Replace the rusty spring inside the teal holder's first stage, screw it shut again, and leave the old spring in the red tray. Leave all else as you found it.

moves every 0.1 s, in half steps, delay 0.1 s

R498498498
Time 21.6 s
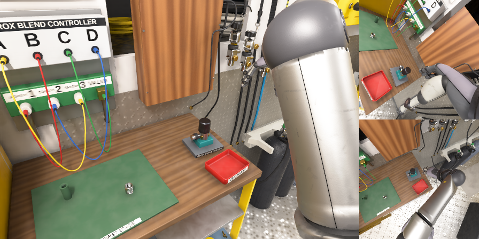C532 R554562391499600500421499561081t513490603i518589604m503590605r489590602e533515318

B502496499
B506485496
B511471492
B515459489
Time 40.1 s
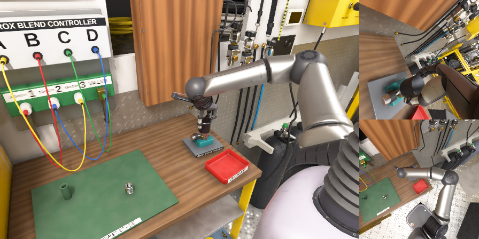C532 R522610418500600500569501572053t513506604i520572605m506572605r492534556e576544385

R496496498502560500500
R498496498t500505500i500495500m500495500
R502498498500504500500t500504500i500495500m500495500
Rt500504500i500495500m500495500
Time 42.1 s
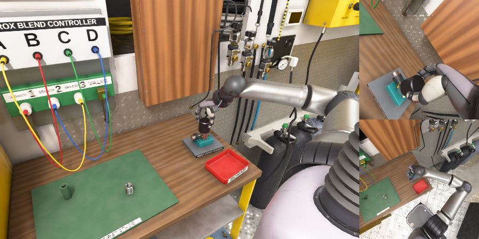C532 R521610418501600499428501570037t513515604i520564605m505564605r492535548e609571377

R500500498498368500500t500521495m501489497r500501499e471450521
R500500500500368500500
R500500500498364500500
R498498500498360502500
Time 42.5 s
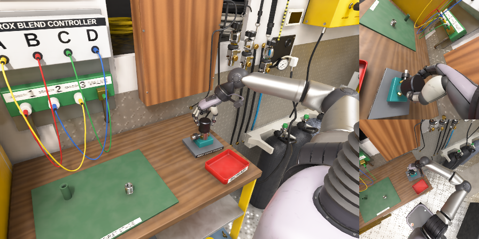C532 R522610418501600500400501508037t513515604i520565605m505565605r492535548e606566379

R498498498498360502500
R496498498498358502500
R496498498498358500500
R496498496498358500500
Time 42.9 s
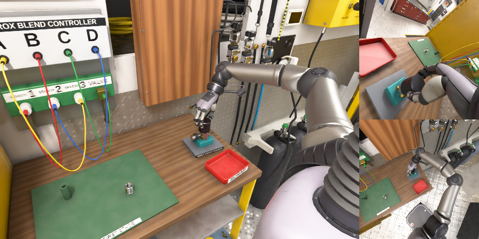C532 R522610418500600501433501426037t512515604i520565605m505565605r492536547e587555386

R496498496498360498500
R498498496498360498500
R498498496498360496500
R498498496498384496500
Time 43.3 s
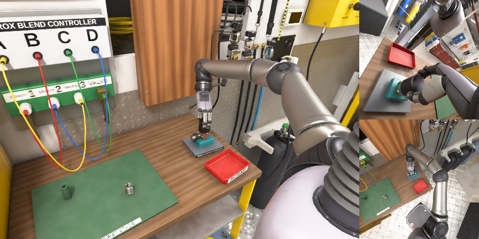C532 R522610418499600501510501401037t512515604i520565605m505565605r492536547e567554389

R498498496498428496500
hold
hold
Rt500513497i499492499m500491498
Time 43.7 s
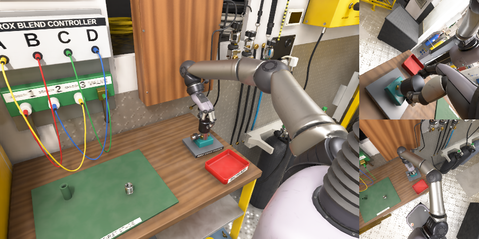C532 R522610418500600499557500418037t513515604i520565605m505565605r492536547e559553388

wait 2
Rt501515498
Rt500508499i499496499m500496499
Rt499500500i500501500m500500501
R498498498502502500500t500499500i500502500m500502500
R498498498500504500500t500497500i500503500m500503500
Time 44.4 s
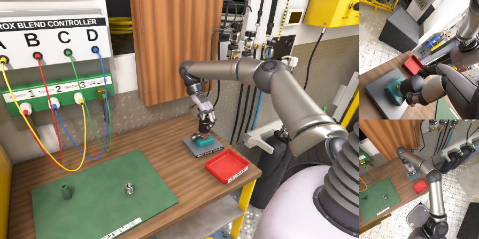C532 R522610418500600500558500419040t513513604i520565605m505565606r492536547e559553388

R500498498500528500500t500496500i500503500m500504499
R500498498500570500500t500493500i500506500m500506500r500499502
R500500498502608500500t500495500r500499504
R502498498502630500500r500498505
